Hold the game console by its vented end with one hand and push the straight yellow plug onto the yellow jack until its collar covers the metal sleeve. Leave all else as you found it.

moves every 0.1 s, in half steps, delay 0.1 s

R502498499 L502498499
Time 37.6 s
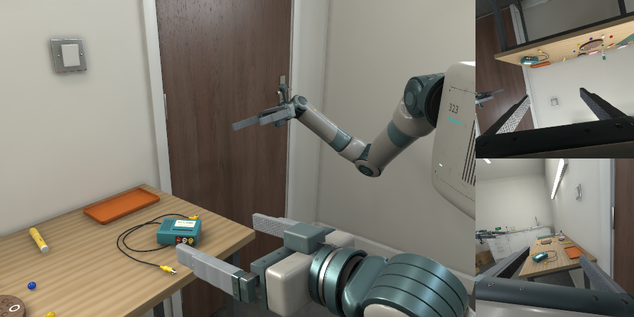C520 R507577542427507432437531571128e623618563 L493571362433517572426494433128e597617294

R496500488502500496500 L500500503495500504500
R487506472506500488500 L496506508485502506494
R472512449510502480500 L490512520472506513500
R460518430514502469495 L484518529457508520490
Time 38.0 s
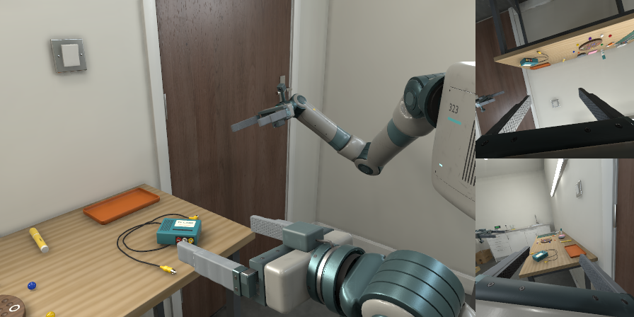C520 R505578539428511432438532572128e622617564 L492571363433519572426489434122e596617294

R452520416516504465500 L478526541444514525500
R448522411518504461496 L473532548432518529489
R449522408518504461500 L470534553426524531500
R450522410518506461500e414392549 L470534553424528532500
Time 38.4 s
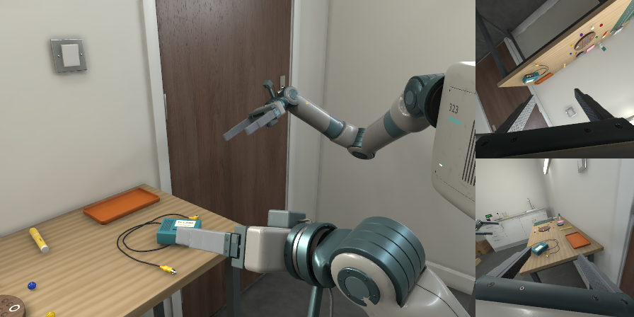C520 R496582525431533435447537576119e617605573 L488576371435533569425457450101e588611293

R456522418518506464497e405402534 L473532550427530530489
R460518427516506468500e402426513 L476530545435530526500
R465516436516506471497e394460489 L478528541440528523489
R464516435516508471500e375506454 L480526543441532522500
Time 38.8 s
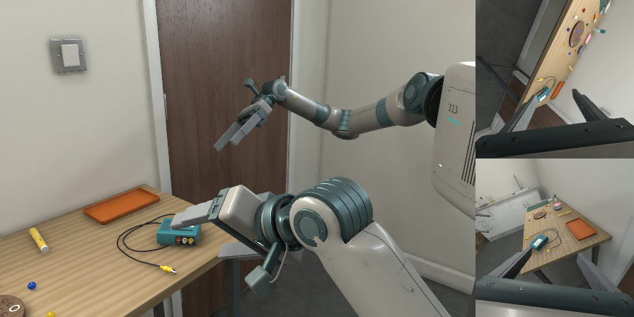C520 R488586511439553442457540581113e602588580 L482582379440550562430430488079e576602295

R462516429517508470500e354534422 L476528545440536520500
R456516421519508468496e344528409 L473530548436542521489
R454516415522510466500e344502405 L471532552433548520500
R452516413521510464497e350482403 L471532552432552519489
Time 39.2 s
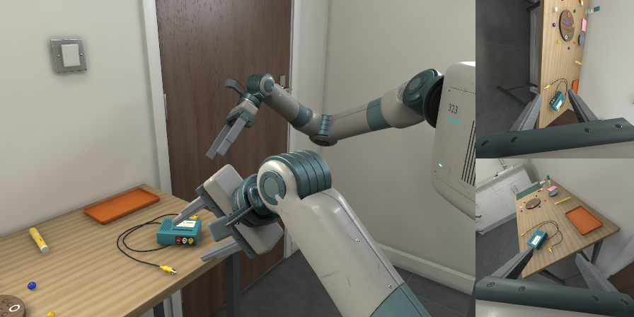C520 R480590499448570451469538587109e579590570 L478588388445564553441425530068e564594300

R454516412522512463500e356474395 L472532553433556518500
R454516412524512465496 L472534553434560515489
R454516412525512466500e374450389 L472532553435564514500
R454514412525512466497e387422402 L472532553437568510489
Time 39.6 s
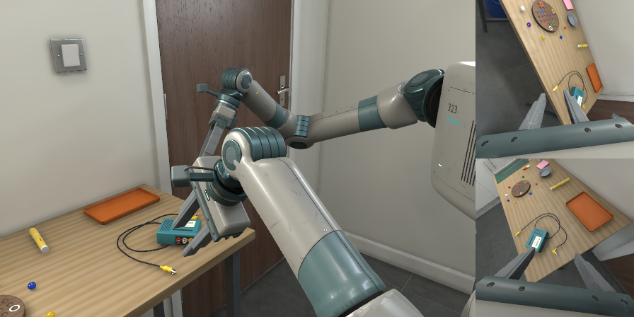C520 R471593484462585464483531593102e554587552 L472594397454579541467442574046e550583309

R455516414525514466500e397400410 L474532555442570506500
R455514414525514466500e406390405 L475534556444572502495
R454516415526514468500e413396388 L472538556447574500500
R455520416527514470500e421400372 L471546552450572497500
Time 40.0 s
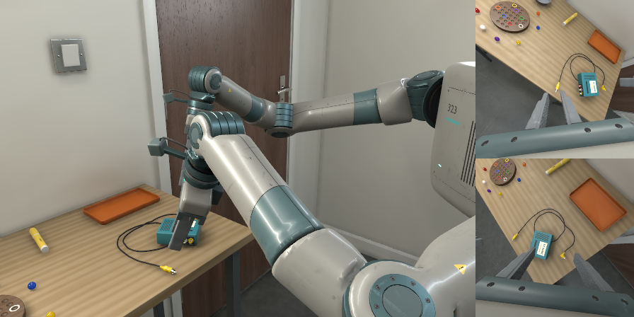C520 R463597469480596480496519598099e535571536 L467601407467590528506472596030e539572323

R453532418526514471500e431424352 L470554547456566498500
R459542426524514475500e447450350 L476556538464552499500
R470554443517510482500 L482554529476536501500
R484554462512506489500 L486544518486520501500
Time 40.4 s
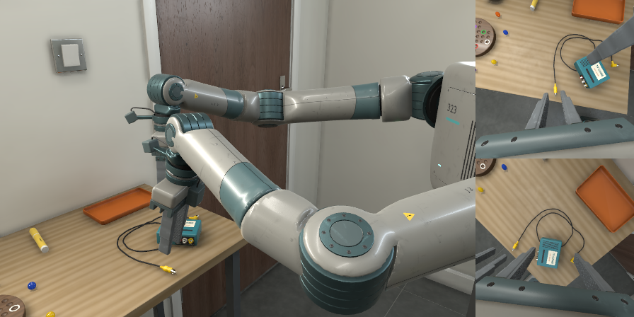C520 R455603455497600496506504600099e523557512 L462610415477596515542496591030e531565340

R494544482 L493532510494510502500
R500530493 L498518504
R502518499 L501510502
hold
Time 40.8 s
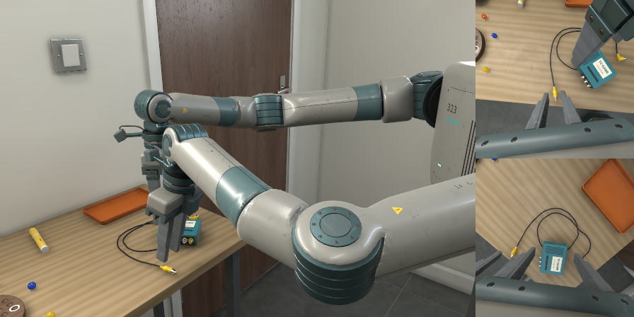C520 R453610452501600500508500600099e520557502 L460616417477597513548500588030e530566345

hold
hold
L502498499
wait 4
R506496498 L504496499
hold
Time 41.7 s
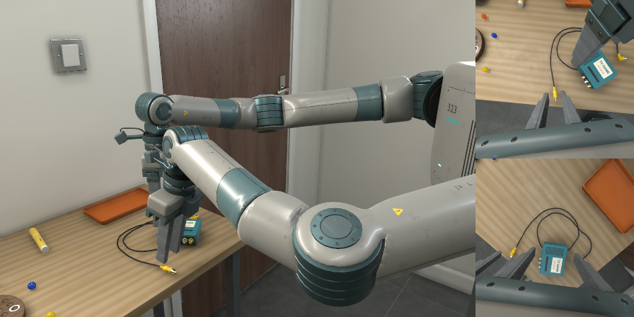C520 R453611452500600500508500600099e521558502 L460617417477596513548500588030e530566345

hold
hold
hold
R503516500 L498512501499500498500
R503536500 L495526504
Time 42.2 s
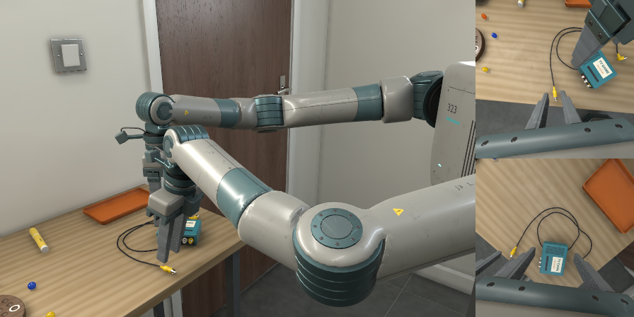C520 R453611452500600500508500600099e521558502 L460616417477596513548500588030e530566345

R501552502 L492540506
R501556502 L490544507
R503552500 L494538505
R504542499 L495526504
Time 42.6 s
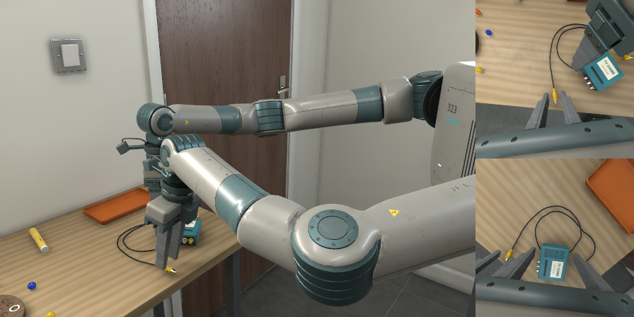C520 R453618452500600500508500600099e521562502 L459622418478597512548500588030e530568347

R502526499 L498514501
R502514499500500500460 L500506500498500501470
R502502499500500500460
R503500500500500500460
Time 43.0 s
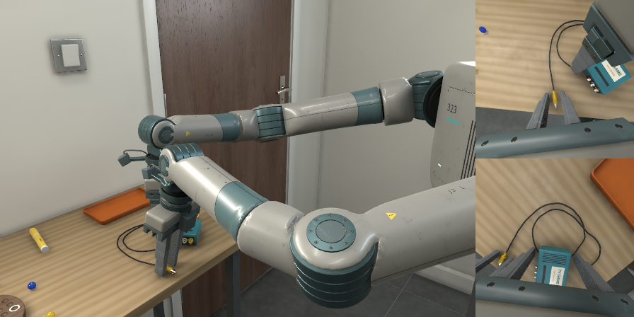C520 R453624452500600500508500600088e522565502 L458626418478597512548500588012e530570348

R503498500501500502490
R503498500501500502490 L503494500501498502500
R503498500500500500490 L503482500502492503500
L504470502504482505500e502500496
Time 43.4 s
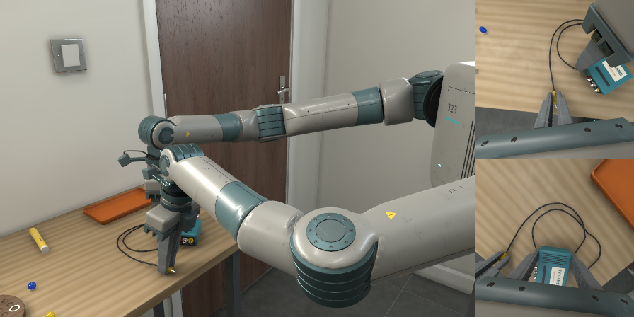C520 R453625452500600500508500600074e522565502 L458626418477597512547501588011e530570348

L507466502507466510500e502508493
L510470503510448513500e506514491
L510478503512436519500e508526494
L511484504513428520500
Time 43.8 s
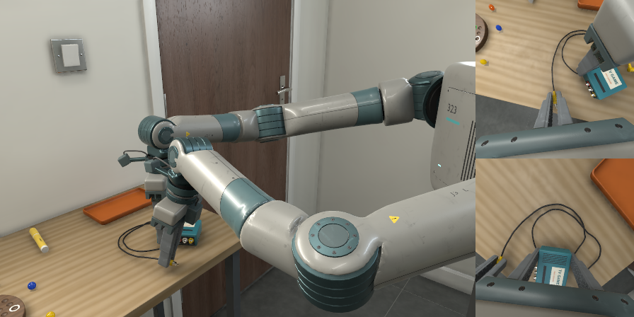C520 R453625452500600500508500600074e522565502 L458622419471595510531499595011e531571346

L512490503513426520500
L512492503513426520500
L514496502513426520500
L516498501516426521500
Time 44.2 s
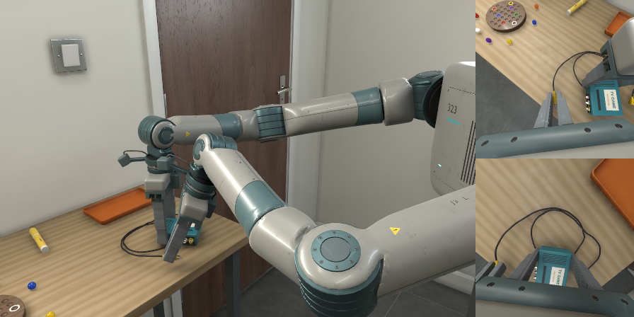C520 R453625452500600500508500600074e522565502 L460620419457590502488493599011e532575347

L517498502520428520500e497502520
L516502505527430520500e492478509
L515500504530432520500e491472502
L516504505534432519500e492476503
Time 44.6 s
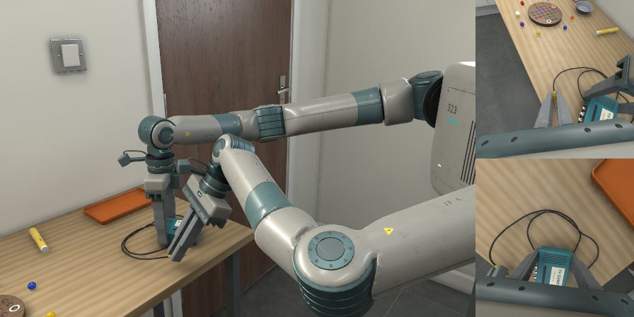C520 R453625452500600500508500600074e522565502 L463620420447584490445476580011e532575350

L518504507536432518500e493480508
L518504507536432518500e493478510
L517504510536434518500e491472514
L518506511536436518500e490470520
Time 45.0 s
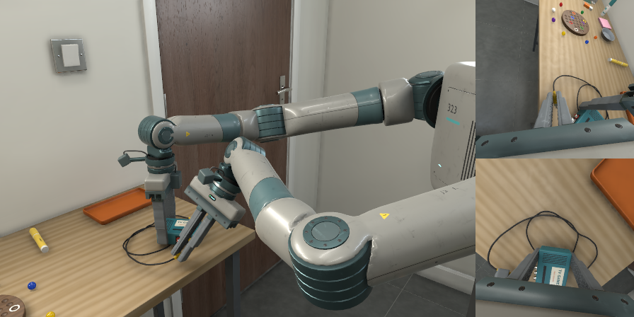C520 R453625452500600500508500600074e522565502 L465621421443581485425457550011e531572351

L516506515532444516500e489468528
L514508522527454512500e491476534
L509508526516472508500e492480536
L508506527e494486532
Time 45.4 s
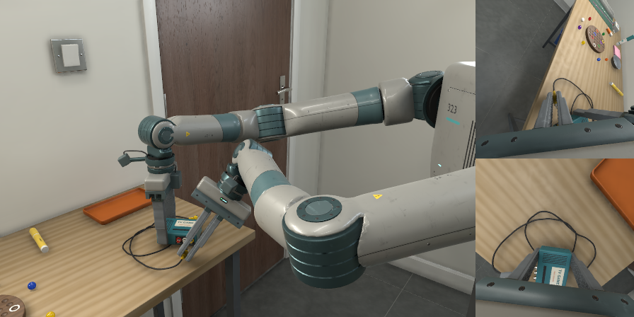C520 R453625452500600500508500600074e522565502 L467622424441579480419443513011e529567355

L506502521e497490522
L504498512
hold
R503498498
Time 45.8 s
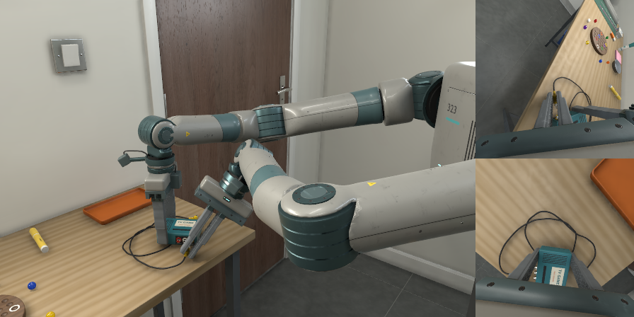C520 R453625452500600500508500600074e522565502 L468623428441578480419441506011e528565359

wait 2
L502498499
L503498500
L502498506500498500500
L502500513
L502500516
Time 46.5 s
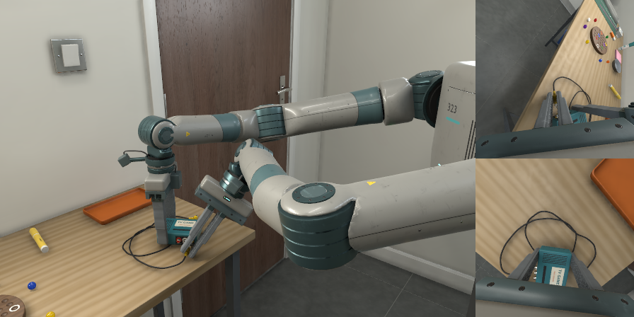C520 R453625452500600500508500600074e522565502 L468623429441578480419441506011e528565360

L504498515
L504498512
L503498510
L503498510
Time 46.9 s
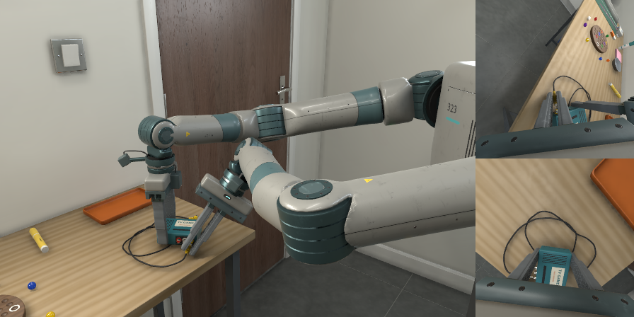C520 R453625452500600500508500600074e522565502 L468623431442578479419441506011e528565363

L503498510
hold
L502498506
hold
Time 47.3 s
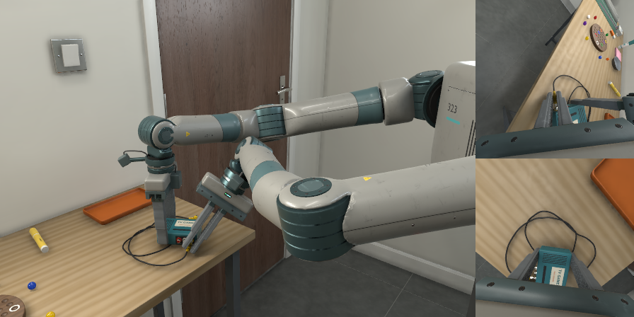C520 R453625452500600500508500600074e522565502 L469623433442578479419441506011e528565365

hold
R502498496500502500500 L502498503
R502498493500504500500 L502498506503500500500
R501498492500506500500 L503498510503502500500
R502498489 L502498513
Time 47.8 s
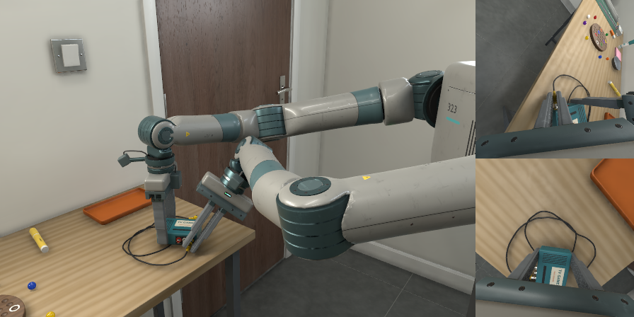C520 R453625452501600500508500600074e522565502 L469623434442578479419441506011e528565365

R502498486498506501500 L503498518
R502498486498508501500 L504498522504504499500
R502498483 L505498524506504501500
R501498482497508502500 L504498525
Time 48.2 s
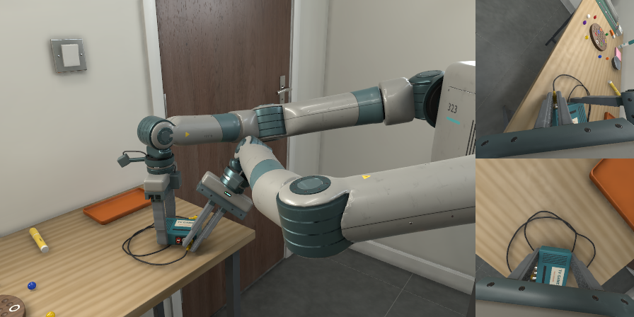C520 R453625452501600501509499600074e522565501 L469623434442578479419441506011e528565366

R501498482497508502500 L504498519
hold
R504498485496506501500 L504498515
R503498490496502501500 L503498510503502500500
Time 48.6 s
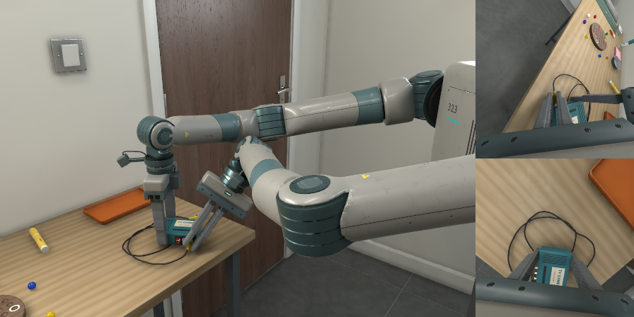C520 R453625452501600502510498599075e521565501 L469623435441578479419441505011e528565367

R504498495496498501500 L505498506
R503498498496496501500 L504498502500500500500
R504498499 L503498500
R504498502498498501500 L503498498
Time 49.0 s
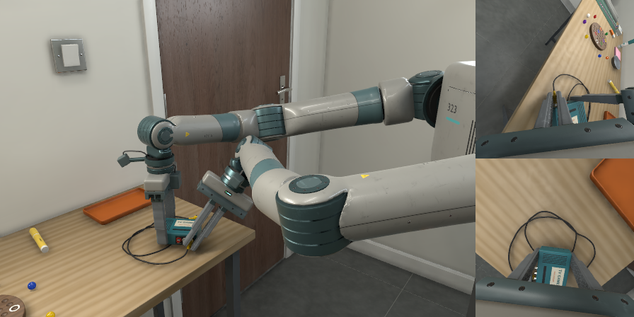C520 R453625452500600500508500600074e522565502 L469623435441578479419441505011e528565367

R504498499 L502498499
R503498498500500500500
hold
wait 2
R503498498500500500523 L500498500501500502510
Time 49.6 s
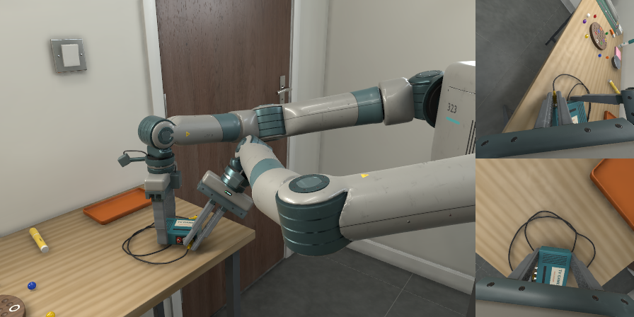C520 R453625452500600500508500600074e522565502 L469623436442578479419441506011e528565367

L500498500501500502509
hold
L503498498500500500500
R503488500 L508488497
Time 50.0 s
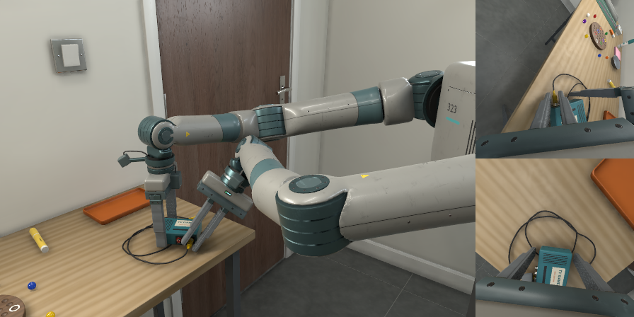C520 R453625452500600500508500600097e522565502 L469623436441578479419441505020e528565367

R503472500 L516470495
R502448499 L529444496e493460490
R503422498 L543422498e490434490
R503406498500500500509 L554406502500500500517e489410496
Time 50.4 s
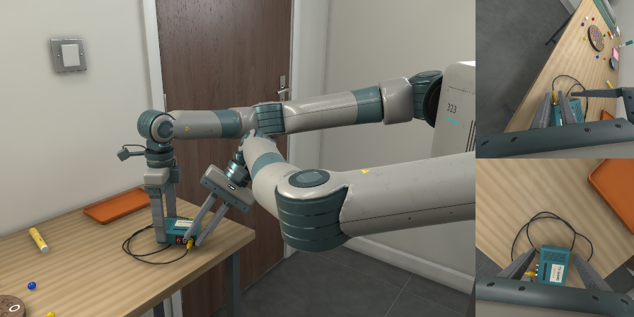C520 R453620452500600500508500600097e521563502 L472618435441578479420441505020e528562366

R503400498 L559396508
R504412499500500500509 L556404511499500498533
R503430498e494452492 L544424509e498396511
R502454499e496460495 L529450506e501406512
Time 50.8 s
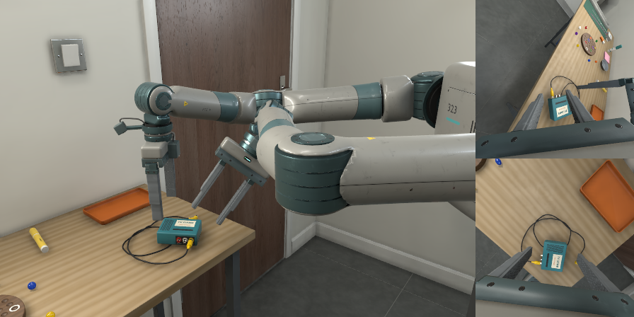C520 R453604452500600500508500600116e520555502 L481601437441578480420441506057e526548366

Le503434510
R503490500
hold
L502498499
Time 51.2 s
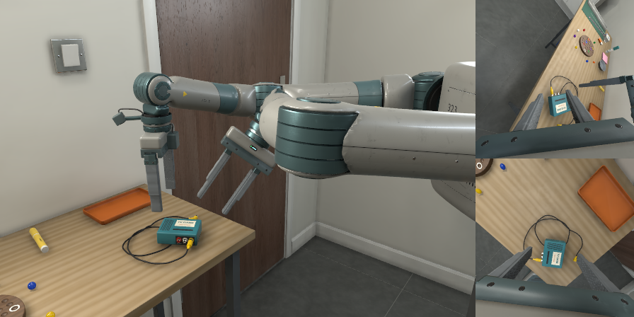C520 R453600452500600500508500600116e520550502 L483597437441578479419441506057e526536367

hold
hold
hold
hold
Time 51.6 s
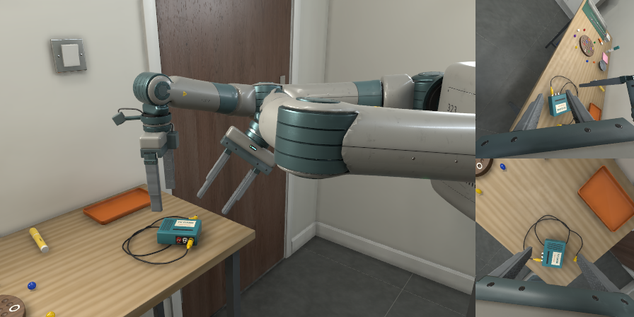C520 R453600452500600500508500600116e520550502 L483597437442578479419441506057e526535367

hold
hold
hold
hold
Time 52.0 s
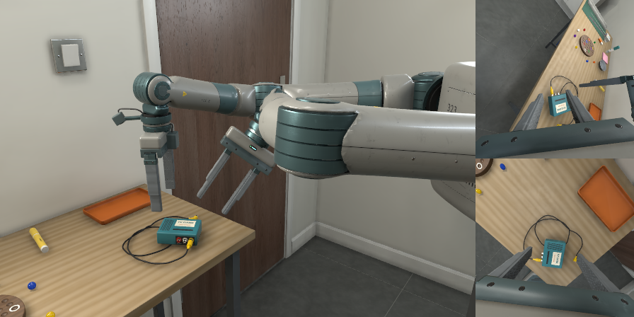C520 R453600452500600500508500600116e520550502 L483597437442578479419441506057e526536367

done
